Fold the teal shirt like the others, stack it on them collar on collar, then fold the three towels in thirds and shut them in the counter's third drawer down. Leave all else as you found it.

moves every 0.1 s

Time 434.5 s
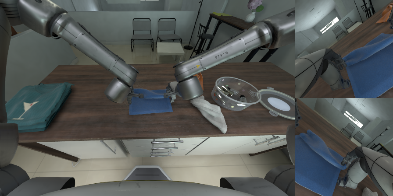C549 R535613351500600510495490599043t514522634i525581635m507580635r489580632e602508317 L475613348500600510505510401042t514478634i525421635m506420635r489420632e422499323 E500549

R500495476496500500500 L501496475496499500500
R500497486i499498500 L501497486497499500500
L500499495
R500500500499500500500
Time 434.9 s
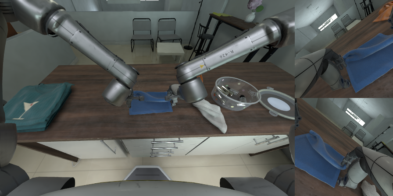C549 R535612345500600507495493600042t514522634i525579635m507580635r489580632e602506316 L475612342500600506506506400042t514478634i525421635m506420635r489420632e422498322 E500549

Rm499500500
hold
R499499498
hold
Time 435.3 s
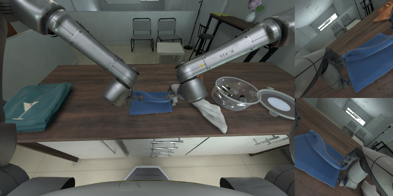C549 R535612345500600506495494600042t514522634i524579635m506580635r489580632e602506316 L475612341500600505506505400042t514478634i525420635m506420635r489420632e422498322 E500549

Rm501500500
Rt500501500i500499500r500499500 Lt500499500r500501500
Rt501504500i500496500m501496500r500496500 L501503507500503500500t501496500i500504500m500503500r500504500e500501501
Rt501505500i500495500m500495500r500495500 L503508518500507500500t501495500i500505500m500504500r500505500
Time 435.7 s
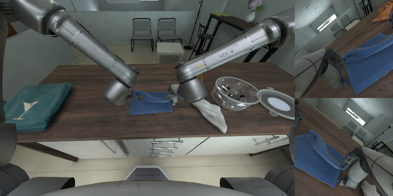C549 R535612345500600506495494600037t514524634i525577636m507578635r489577632e602506316 L476613344500600505503505400038t514476634i525423635m506422635r489423632e422498322 E500549

Rt501505500i500495500m500495500r500495500 L505511525499510500500t501495500i500505500m500504500r500504500
Rt501504500i500495500m500495500r500494500 L504512527499511500500t500496499i500502500m500501500
Rt501504500i500495500m500495500r500494500 L505511528499511500500t501488497i499506498m500503499
Rt501504500i500494500m500495500r500494500 L505511528499510499500t500501500i500501500m500499500
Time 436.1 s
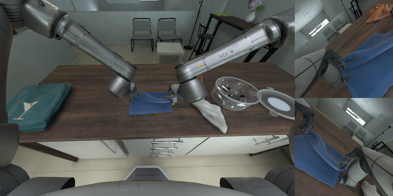C549 R535612344500600506495494600026t515529634i525571636m506571635r489570632e602506316 L478618356500600503488503401024t516467633i524429634m506426635r489425631e420501323 E500549

Rt501504500i500494500m500495500r500494500 L504511523500507499500t500496500i500503500m500501500
Rt501504500i500494500m500495500r500494500 L502510516t499505501i500497501m500500501e505510506
Rt501504500i500494500m500495500r500494500 L502509512501501500500m500501501
Rt501504500i500493500m500495500r500494500 L502509511i500498500m500501500
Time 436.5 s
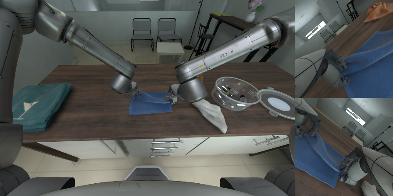C549 R535612344500600506495494600014t516534634i525564636m506565635r489563632e602506316 L479623363500600503483503402029t515471634i524426635m506426636r489425631e422505326 E500549

Rt501504500i500493499m500495500r500494500 L502509511
Rt501504500i500493499m500495500r500494500 L502509510
Rt501504500i500493499m500495500r500494500 L501507507
Rt501504500m500495500r500494500 L500503503
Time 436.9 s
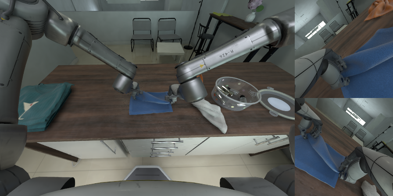C549 R535612344500600506495494600002t517539634i525556636m506558635r489555632e602506316 L480627367500600503483503402029t515472634i525427635m506427635r489425631e423508328 E500549

Rt501504500i499495499m500495500r500495499
Rt501505500i499496499m500495500
Rt501505500m500495500 Lm500499501
Rt501506499
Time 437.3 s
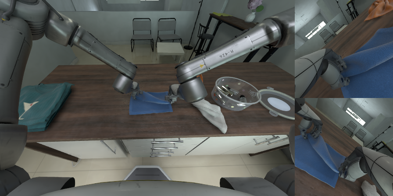C549 R535612344500600506495494600000t517540635i525554635m507554636r489551631e602506316 L480627367501600503483503402029t515472634i525427635m506427635r489425631e423509328 E500549

Rt501508499
Rt501509497i499497499m500497498
Rt503525490i497488495m499492495 Lt500498500i500502500m500503500r500504500
Rt505539480i494479490m499487492 Lt501497500i500504500m500505500r500505500
Rt506542476i493477488m499486492 Lm500505500r500505500
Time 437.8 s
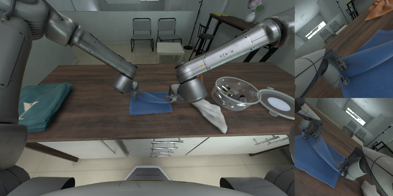C549 R535612344500600506495494600000t518549633i526553635m505549633r489551631e602506316 L480627367501600503483504402025t515470634i525428635m506429635r489429632e423509328 E500549

Rt505536479 Lt500497501i500504501m500505500r500506500
Rt504533480m500496498 Lt500497501i500504501m500505500r500505500
Rt504532480 Lt501497500i500505500m500505500r500506500
Rt499502499i497494497m501511505r500504500 Lt501494500i500507500m500506500r500506500
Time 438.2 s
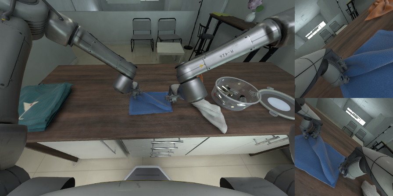C549 R535612344500600506495494600000t519552632i527556636m505542630r489551631e602506316 L480627367501600504483504402017t516467635i525433636m506435636r489435632e423509328 E500549

Rt499499500i497496498m501512505 Li500507500m500506500r500506500
Rt500503499i497493497m501509504 Lt501495500i500507500m500506500r500506500
Rt502522489i494482492m500501500 Lt501494500i500508499m500506500r500506500
Rt504520490i495483493 Lt501494500i500509499m500506500r500506500
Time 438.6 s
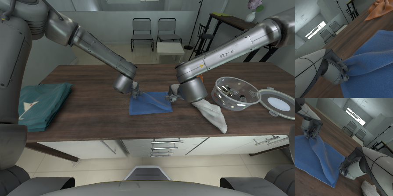C549 R535612344500600506495494600000t519551632i524559637m506547631r489555631e602506316 L480627367501600504483504402005t516462635i525440636m506441636r489443632e423509328 E500549

Rt502511494i499486494m500503501 Lt501494499i500508498m500507499r500506500
Rt501505497i503489496m500505503 Lt501492499i499507498m500507499
Rt499496500i500495498m500507504 Lt502481494i497511496m499507496
Rt499495501i499497500m500507504 Lt504465485i495519492m499511493
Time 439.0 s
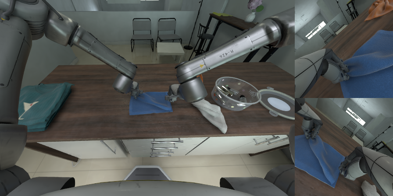C549 R535612344500600506495494600000t519550632i526558636m506548632r489555631e602506316 L480626367501600504483504402002t516462636i526444636m507444637r489449632e423509328 E500549

Rt499496500 Lt507453475i493526487m498516491
Lt506455476i494527487
Lt506455476
Lt506455475
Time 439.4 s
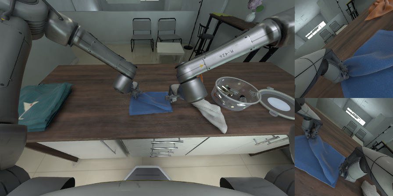C549 R535612344500600506495494600000t518546632i526556636m506552634r489555631e602506316 L480627367501600503483504402000t517460635i525445636m510444637r489449632e423509328 E500549

Lt506454475
Lt506454475
R499496505 L500496500500499500500t506455476
R499490515500499500500e498491496 L499490502500498500500t506454475
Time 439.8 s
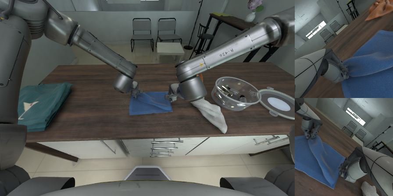C549 R535611346500600505494495600000t518545632i526556636m506554635r489555631e602506316 L480625367500600503484503401000t517460635i525446636m510443637r489449632e423508328 E500549

R499486522 L498484504500496500500t506454475
R498484524m500499500 L498482504500495500500t506455475
R498485524t500501500 L499481504501495500500t506455475
R498485524501499500500 L499482504501496500500t506455476i493525487
